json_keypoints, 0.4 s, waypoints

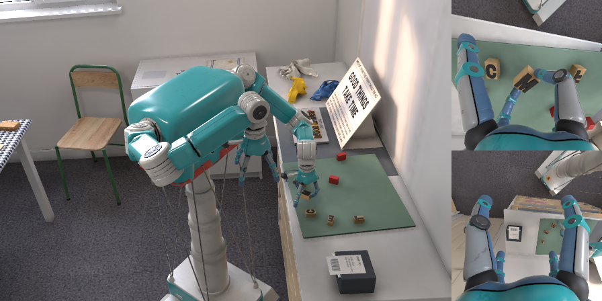R 447 -183 438, -1 0 -100, 0 100 0, 126, tips 0 -73 123, 72 0 123, 0 72 123, -72 0 123. L 408 181 68, 0 4 -100, -100 -6 0, 35, tips 0 25 123, 90 0 114, 0 -24 124, -89 0 113. Base. Camera 1110 -1042 1288, -55 60 -58, 77 63 -8
{"right": {"points": [447.5, -183.0, 558.4, 446.7, -255.9, 438.3, 446.7, -109.8, 438.5], "thumb": [0.0, -72.6, 123.2], "index": [72.4, 0.0, 123.3], "middle": [0.0, 72.4, 123.3], "ring": [-72.4, 0.0, 123.3]}, "left": {"points": [408.6, 176.2, 187.9, 380.9, 179.7, 68.0, 435.9, 182.9, 68.0], "thumb": [0.0, 24.6, 123.2], "index": [90.1, 0.0, 113.6], "middle": [0.0, -23.9, 123.7], "ring": [-89.3, 0.0, 113.3]}, "base": [0.0, 0.0, 0.000]}

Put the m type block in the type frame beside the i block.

{"right": {"points": [447.5, -182.9, 558.5, 446.8, -255.7, 438.3, 446.7, -109.6, 438.6]}, "left": {"points": [401.2, 207.0, 202.0, 379.4, 207.6, 82.3, 418.2, 217.3, 82.0], "thumb": [0.0, 22.4, 122.4], "index": [89.9, 0.0, 114.1], "middle": [0.0, -19.5, 122.3], "ring": [-89.4, 0.0, 113.2]}, "base": [0.0, 0.2, 0.000]}
